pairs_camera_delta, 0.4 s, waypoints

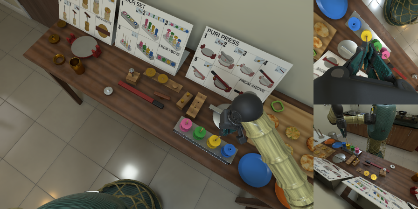R 265 96 819, 1 38 93, -99 -9 5, 4. Base. Camera 1043, -1 -38 -93

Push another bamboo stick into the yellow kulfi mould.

position x=+1 y=+18 z=+45 rotation rx=+0.1 ry=+0.0 rz=+0.0 grip=-4 | base forward=+0 left=+0 turn_left=+0.0
